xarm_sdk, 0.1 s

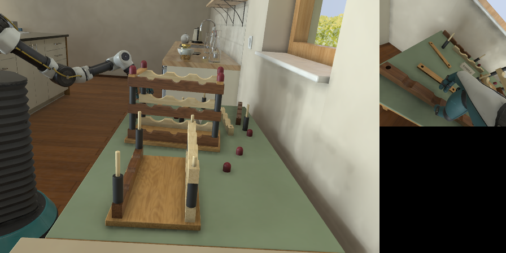R 689 -276 68, 0 0 -100, 71 -70 0, 39, tips 15 20 124, 24 74 126, 6 74 125, -10 40 66, -21 39 59. Base. Camera -287 -1562 455, 69 65 -32, 70 -71 7
arm.set_servo_cartesian([689.0, -276.5, 68.3, 180.0, 0.0, 45.3])
arm.set_gripper_position(343)
arm.move_thumb(14.8, 20.3, 124.4)
arm.move_index(23.6, 74.0, 125.9)
arm.move_middle(5.9, 74.0, 125.1)
arm.move_ring(-9.7, 39.9, 66.2)
arm.move_little(-21.0, 39.0, 59.5)
base.move(0.0, 0.0, 0.0)

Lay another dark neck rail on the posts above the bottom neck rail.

arm.set_servo_cartesian([688.7, -277.8, 39.9, 180.0, 0.0, 45.3])
arm.move_thumb(14.7, 20.4, 124.4)
arm.move_ring(-9.8, 39.9, 66.2)
arm.move_little(-21.2, 39.5, 59.2)
